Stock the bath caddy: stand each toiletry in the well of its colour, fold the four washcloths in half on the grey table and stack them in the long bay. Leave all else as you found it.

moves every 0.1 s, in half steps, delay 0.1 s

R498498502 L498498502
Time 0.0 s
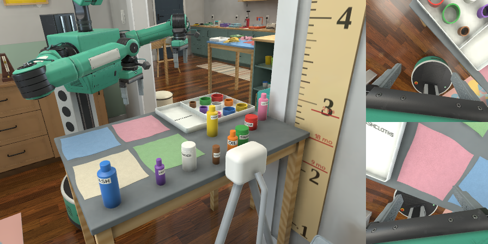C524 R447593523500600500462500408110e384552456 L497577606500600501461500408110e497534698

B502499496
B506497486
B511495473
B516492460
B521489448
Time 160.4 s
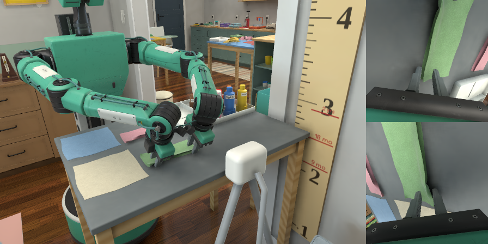C524 R476620440476589539546546424024e405565459 L506621459476589539454454576024e510560530

L500494498495500497500
hold
hold
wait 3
R495496503 L495498503
hold
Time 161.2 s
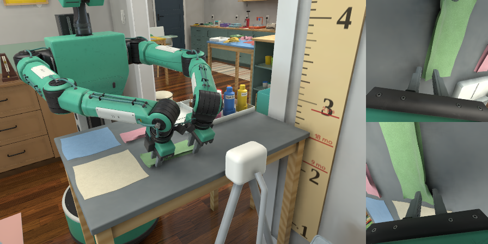C524 R477620440478590536547543423024e403565457 L507620458478591536453458577024e512559531

L497498504
R495498503
hold
R496498501498500500500 L498496502
R498492500496500497500 L500492500496500497500
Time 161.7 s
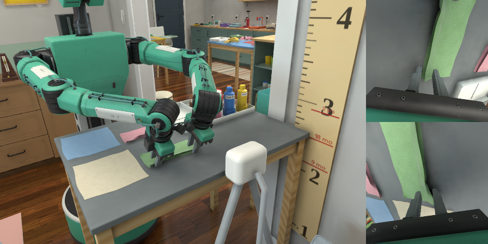C524 R477620440478590536547543423024e402565457 L506620458478591536453458577024e512559531

R498486498493500494500 L500486498493500496500e504486503
R498482498491500494500 L500482498491500496500
R499482496491500494503 L501480496491500494503
R501482496491500494500e497484493 L501482494491500494500
R501482494491500494500 L503480495489500494500
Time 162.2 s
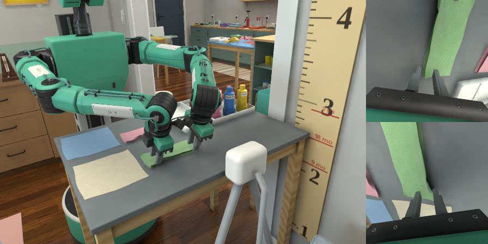C524 R477616439482594530549535420027e398562453 L507617457482594530452465580027e515555534

R499478494489500494500 L499480496489500494500
R493480493489500494500 L493480494489500494500
R474482489489500494500 L474482489487500493500
R454486487489500492503 L454486485487500493503
R436490483489500492500 L436490483491500494500
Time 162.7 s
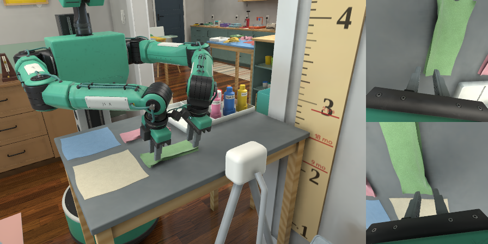C524 R476612437486597521550525417027e392559449 L506613455487597521450475583027e517552537

R426496483491500494500e419498459 L428494481493500494500e482496480
R426498483493500496500e419496465 L426498481491500494500e482492480
R426498483493500496500e420500472 L426498483491500494500
R426496483493500494500e424502474 L426498485493500496500
R426496483493500494503e418502479 L426496483493500496503
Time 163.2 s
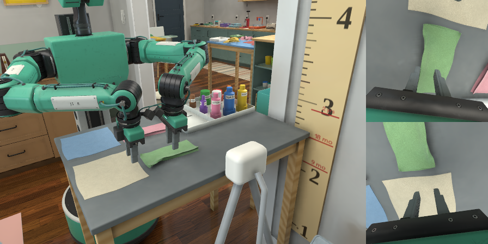C524 R457611432492599512552515416030e369558438 L488612450493599513449485585030e514550534

R426498483493502496500e422500484 L426498483493500496500
R426498485493500496500 L426496483491500496500
R427498485493500496500 L426500485491500496500
R428496483493500496500 L428498483491500496500
R430498484493500496500 L430498484493500494500
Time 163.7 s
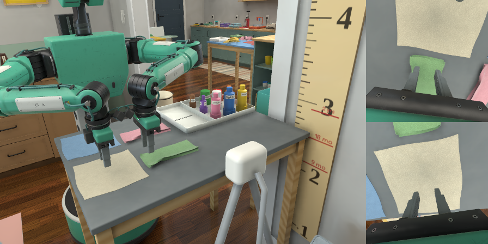C524 R438611427497600505552506415033e347558433 L468612445496600505448494585033e508549527

R433504486495500497500 L434502485493500496500
R453518490496500497500 L453518488495500497500
R475532495e475510501 L476534497e482512486
R492538500498500500500 L494538501498500500500e493518494
R500532502 L502532502e498522498
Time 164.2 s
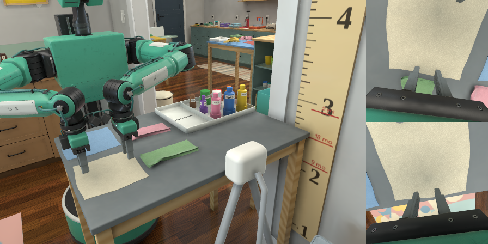C524 R423616423500600500552500414033e330560433 L453617441500600501448500586033e500551521

R501522504 L499522504e496518497
R500514502 L500514502e496512497
R500510502 L500510502e495510497
R500508502 L502508502e496506497
R501510504 L501510504
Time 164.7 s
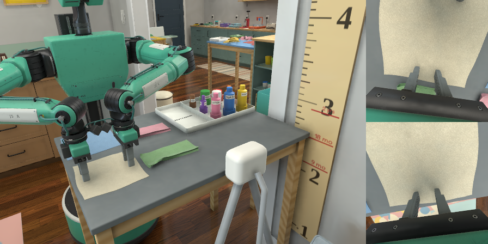C524 R423621423500600500552500414033e330561434 L453622441500600500448500586033e500554521

R502508502 L502506502
L500504502
hold
hold
R500502502500500500495 L500500502500500500495
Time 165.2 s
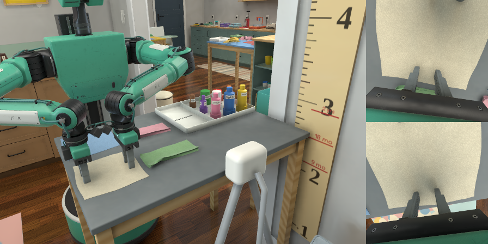C524 R423623423500600500552500414033e331562434 L453624441500600500448500586033e500555521

hold
L502500502
hold
R502502502500500500494 L502500502500500500494
hold
hold
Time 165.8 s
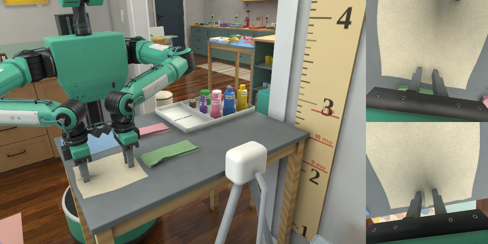C524 R423623423500600500551500414023e331562434 L453624441500600500448500586023e500555521

R500502502500500500494 L502500502500500500495
hold
R500502502500500500495 L500500502500500500495
hold
R500502502500500502493 L502500502500500500493
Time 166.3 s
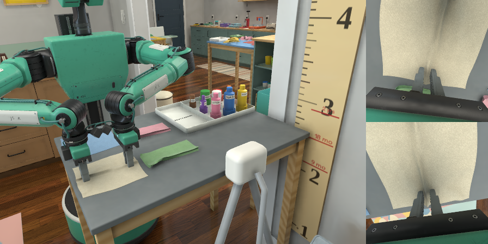C524 R423623423501600500551500414014e330562434 L453624441500600500448500586014e500555521

R500502502500500502493 L502500502500500500493
L502500502500500500495
hold
hold
hold
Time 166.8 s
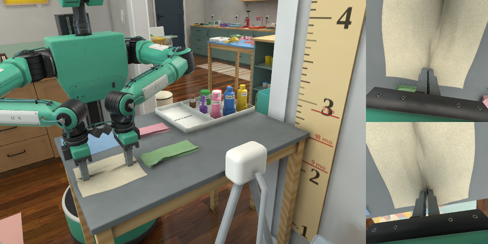C524 R423623423500600500551500414006e331562434 L453624441500600500449500586002e500555521

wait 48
R500496502 L500494502
R500490502 L500488502
R500486502 L500484502
R500482502500500500495 L501480504
R499476504 L499476504
R499472506 L499472504
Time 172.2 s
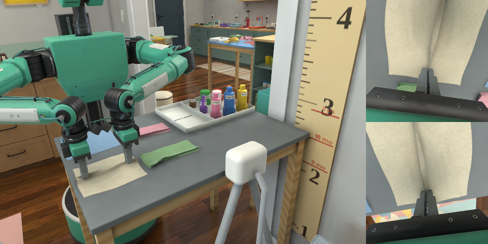C524 R423620423500600500551500414002e331561433 L453620441500600501449500586002e500553521

R499468506 L499468506
R499464506 L498466508
R498464508 L496464507
R498464508 L496464507
R496464507 L498464508e500478502
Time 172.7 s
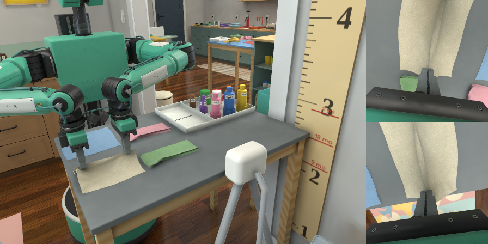C524 R422610424500600500551500414002e330558433 L452611442500600500449500586002e501549522

R496464507 L498464508
R496464507 L496464507
R499464506 L496464507
R499464506 L498466508
R498466508e502480500 L498466508
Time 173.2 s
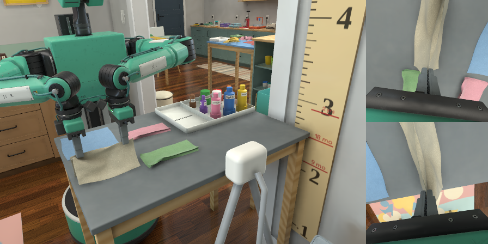C524 R422601425500600500551500414002e329554433 L452602443500600500449500586002e501543523

R496472507 L496470507
R499476506 L497476505
R499486504
L502496502
hold
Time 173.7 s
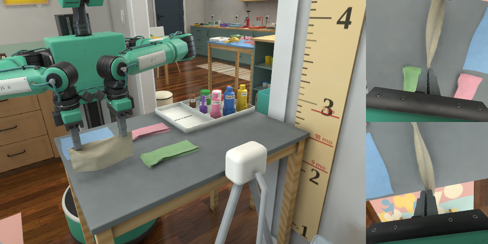C524 R421597426500600500551500414002e329551433 L451597444500600501449500586002e501541523

hold
hold
hold
R502498502 L501498504
R504498503 L503498505
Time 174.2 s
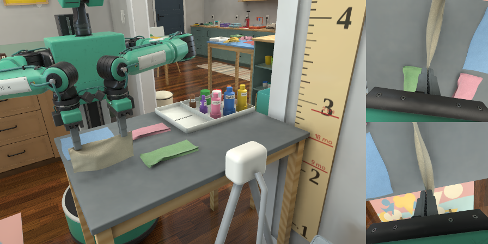C524 R421597426500600500551500414002e329551433 L451597444500600501449500586002e501541523

R504498503
hold
hold
hold
hold
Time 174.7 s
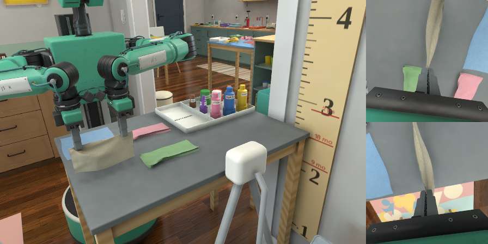C524 R422597426500600500551500414002e329551433 L452597444500600501449500586002e501541523

hold
hold
R495498513 L496498511
R487498524 L489498524
R481496535 L480498537e512494511
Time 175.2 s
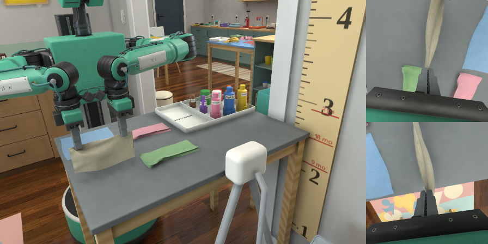C524 R421597427500600500551500414002e329551433 L451598445500600501448500586002e502541524

R477496542 L475498544
R474498548 L474498548
R472500549 L472498547500500502500
R472498549 L472498547
R472498549 L474498550
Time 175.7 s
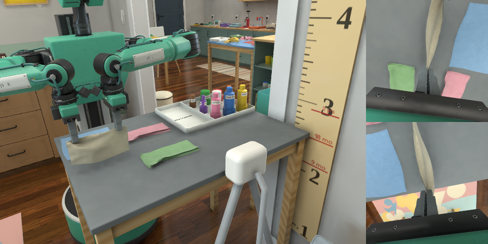C524 R414597439500600500551500414002e322552434 L444597457500600500448500586002e505540527

R474498548 L474498548e507492507
R477498542 L477498542
R483498531 L483498531
R492500519502500500500 L490500518502500500500
R499504504504500503500 L499506504504500503500
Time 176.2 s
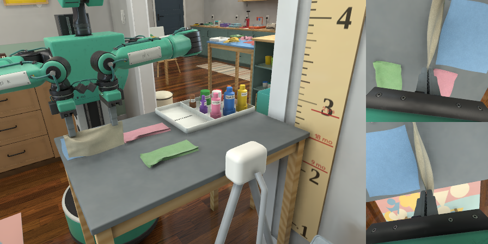C524 R408597449500600500551500414002e317552435 L438597467500600500448500586002e508538529

R506510493505500503500 L506510493505500503500
R511512488507500504500 L511512488507500504500
R511512484507500504500e515502497 L511512484507500504500
R512510480507500506500 L514512482507500506500
R515510478507500506500 L515512478509500506500
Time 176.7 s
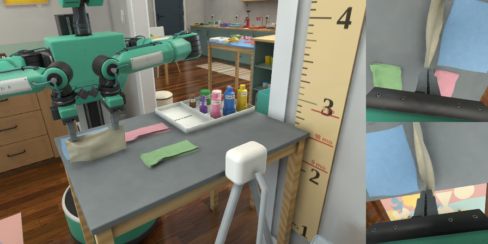C524 R410600445497600506551507414002e319553435 L440601464497600506449493586002e507541528

R517512477509500506500 L517512477509500506500
R517512477509500506500 L517510477509500506500
R515510477509500506500 L517510477509500506500
R515510477509500506500 L515512477509500506500
R515510477509500506500 L515512477509500506500
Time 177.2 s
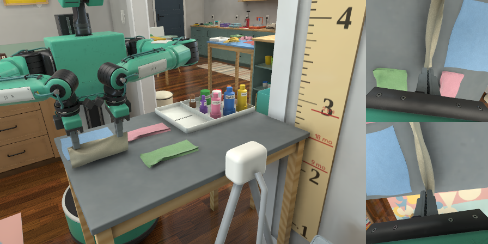C524 R414603438491598515551517416002e326555434 L444604457491598515449482584002e504546525

R517512477509500506500 L515510477509500506500
R517512477509500506500 L517512479509500506500
R515514478509500506500 L515514478509500506500
R512516482507500504500 L514516480507500504500e475510483
R511518484507500504500 L512518482505500503500
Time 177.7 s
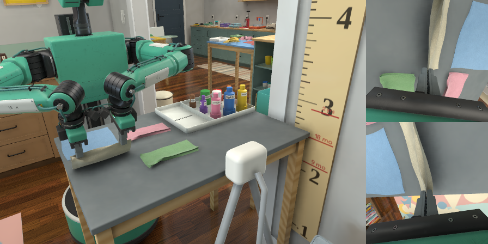C524 R419608431486596525550529418002e335558433 L449609449485596525451471582002e498551520

R511518484505500505500 L511518484505500503500
R511520484505500505500e531506500 L511522486505500503500
R511522486505500503500e531508500 L511522488505500503500
R509520486505500503500e526510501 L511520488505498503500
R509520487505500503500 L509520486505500503500
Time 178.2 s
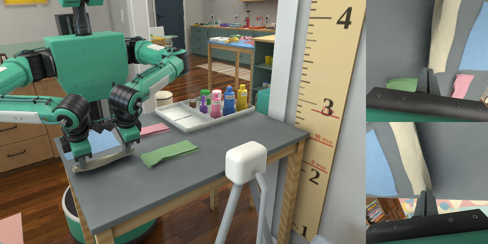C524 R421613427482594530548535420002e340560433 L451614445482594530452465580002e494555517

R511520486505500503500 L511520486505500503500
R511520486505500503500 L511520486505500503500
R511520486505500505500 L511520486505500503500
R509518487 L509518487505500503500
R506514491504500503500 L508514491
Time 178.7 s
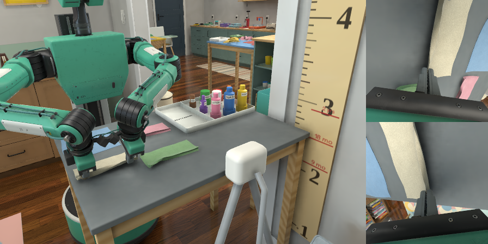C524 R424619422479591535547541422002e347563434 L454620440479591535453459578002e486560513

R503506496 L504508499502500500500
hold
hold
hold
R502496502498500500511 L502496502498500500511
R502494500496500497522 L502494500496500499522
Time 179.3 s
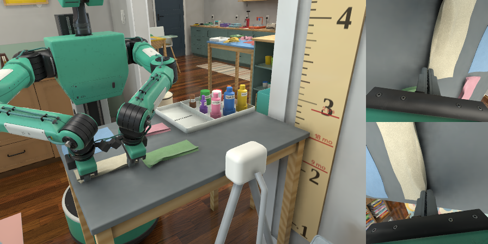C524 R425621421478591536547542422003e349564434 L455622439478591536453458578006e483561512

R503492496495500497500 L502492498495500497500
R503492495493500496500 L503492496493500496500
R505494497491500494500 L505494497491500496500
R505496497493500494500 L506496499493500494500
R502496498 L504496501495500497500
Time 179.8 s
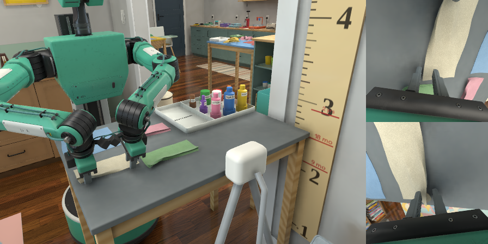C524 R425620420481593531548536420024e348563434 L455620438481593531452463580024e485560512

R500496502498500500500
hold
hold
R502490500496500499500 L500488500496500497500
R503480496493500496503 L502478498495500497503
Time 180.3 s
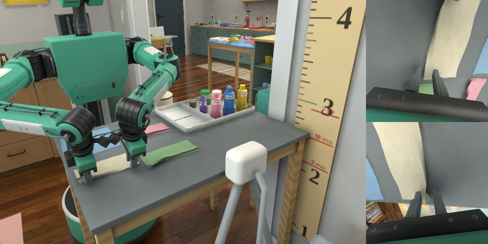C524 R426619419483594530548534420024e347563434 L456620438482594529452466581024e486559513

R503472496491500494500 L505472497491500494500
R503470496491500494500 L505472497491500494500
R504468499489500494500 L502468498489500494500
R502468502489500494500e486478497 L499468506489500494500e519474508
R487474524489500494500 L487474524489500494500e531474519
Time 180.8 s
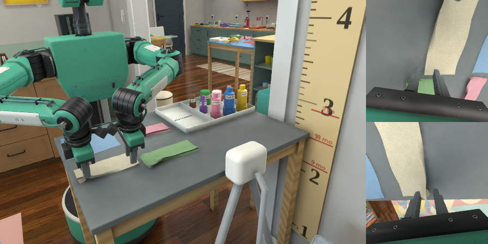C524 R426613418487597522550525417027e344560433 L457614436487597522450474583027e489555514

R475482544491500494503 L475482544491500496503e540484522
R464492558493500496500 L466490558493500496500e543492527
R463496562495500497500 L463496564495500497500e538492526
R463498564496500497500 L461498563495500497500e529492520
R461496563496500497500 L461498563e525490519
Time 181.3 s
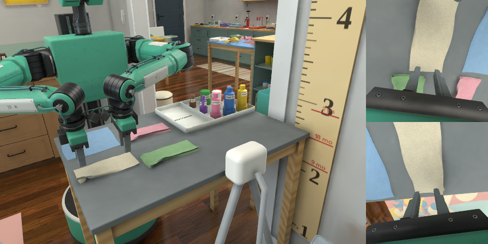C524 R420610429492599514551516415030e332557433 L450610447492599514449484585030e500549521

R460496565495500497500 L460496565496500499500e525494519
R462496566495500497503 L460498565495500497503e523494519
R462496566496500497500 L463498564495500497500e516492513
R463498564496500497500 L463498564496500497500
R461498563496500497500 L461496563496500497500
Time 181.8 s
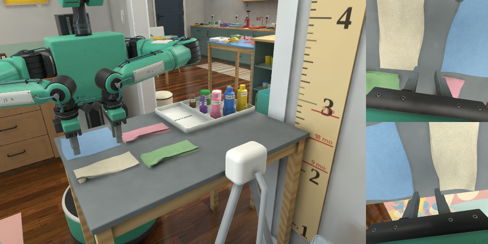C524 R409609446495599509551510415033e319557435 L439610464495600509449490585033e506546526

R463496564495500497500 L461496563495500497500
R463496564494500499500 L461498563494500499500
R463496564496500499503 L462498566496500499503e500490502
R461498563496500497500 L463498564496500497500
R461500563495500497500 L461498561495500497500
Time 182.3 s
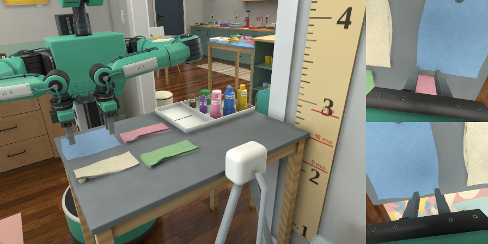C524 R399609462498600504551504414033e310557437 L429610481497600504448495586036e508543528

R466508558e485498505 L464508556496500497500
R474518548496500497500 L472520547496500497500
R484528527 L484532529
R493536513 L493536513
R499536504 L499536504
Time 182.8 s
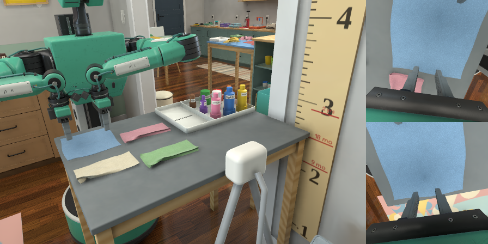C524 R390613475501600500551499414036e305558439 L421614493500600500448500586036e506543527

R501532504 L502532502
R499522504 L501524504
R500514502 L501514504
R502510502 L502510502
R502510502 L500510500
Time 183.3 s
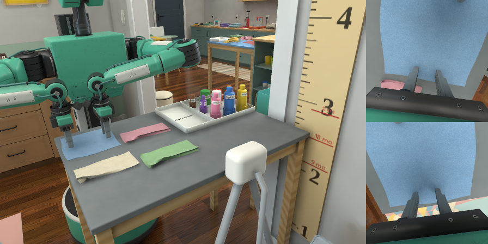C524 R390621475500600500551500414036e305562439 L420621494500600500448500586036e506548526

R502510502 L500510502
R500508502 L502508502
L502504502
hold
hold
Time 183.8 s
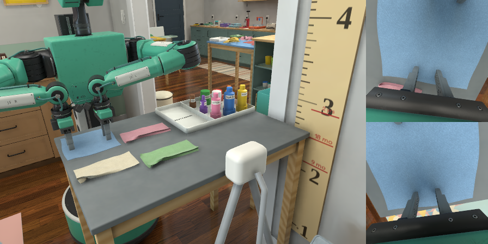C524 R390623475501600500551500414036e305563439 L420623493500600500448500586036e506549526

R500500502500500502493 L502502502500500500494
hold
hold
hold
R500500502500500500495 L502502502500500500494
hold
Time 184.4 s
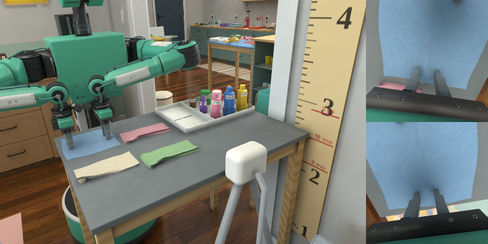C524 R390623475500600500551500414030e305563439 L420623493500600500448500586031e506549526

hold
hold
R500500502500500500495 L502502502500500500494
hold
hold
